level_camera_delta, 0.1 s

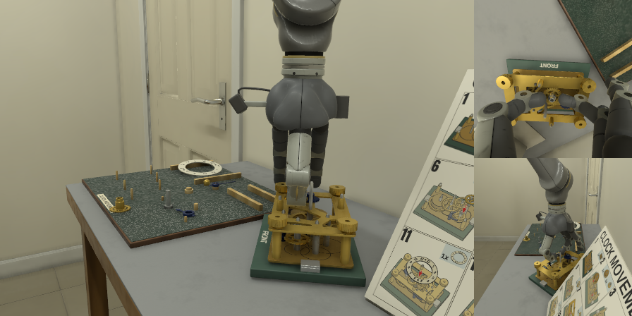R 90 189 567, -1 100 0, 16 0 99, 20, tips 0 -24 158, 30 103 172, 0 20 160, -30 103 172. Base. Camera 267, 0 22 97, 100 -1 0

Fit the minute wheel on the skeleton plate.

R500508500500500500485t500503498i500500500m500496498r500500500 B500500500
